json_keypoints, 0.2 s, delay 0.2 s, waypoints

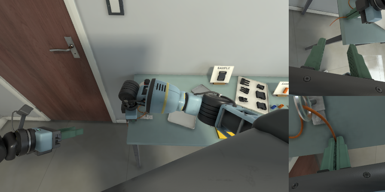R 504 -85 748, 0 0 -100, -95 31 0, 2. L 445 137 895, 30 -68 -66, -60 -68 43, 40. Base. Head -20 50. Camera 178 -26 1324, 60 -22 -77, -35 -94 0
{"right": {"points": [503.5, -84.7, 867.7, 514.1, -88.1, 747.7, 493.3, -81.3, 747.7]}, "left": {"points": [408.5, 219.3, 974.6, 426.7, 116.9, 907.7, 462.6, 157.5, 882.2]}, "base": [0.0, 0.0, 0.000], "head": [-0.352, 0.880]}

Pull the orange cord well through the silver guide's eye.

{"right": {"points": [458.7, -88.9, 887.7, 468.8, -86.7, 767.7, 449.7, -92.6, 767.7]}, "left": {"points": [408.6, 219.1, 974.0, 427.1, 116.7, 907.1, 462.3, 157.5, 881.1]}, "base": [-0.2, -0.1, -0.001], "head": [-0.362, 0.881]}
